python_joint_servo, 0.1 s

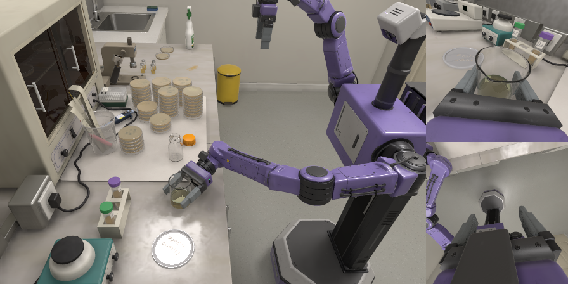R joints 160 7 34 48 89 162 130, 460 -168 1309, 0 0 -100, 0 -100 0, 94. L joints 90 15 75 61 -11 105 69, 752 226 947, 68 68 -26, 71 -71 0, 73. Torso joints 659. Camera 677 847 1655, -5 -78 -62, -100 3 3
right.servo_j([2.790, 0.120, 0.595, 0.833, 1.551, 2.825, 2.263])
right.gripper.move(0.094)
left.servo_j([1.579, 0.267, 1.315, 1.069, -0.195, 1.835, 1.207])
left.gripper.move(0.073)
torso.move(0.659)

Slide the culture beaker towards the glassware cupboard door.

right.servo_j([2.791, 0.123, 0.597, 0.836, 1.552, 2.822, 2.266])
left.servo_j([1.631, 0.158, 1.213, 1.020, -0.194, 2.161, 1.144])
left.gripper.move(0.063)
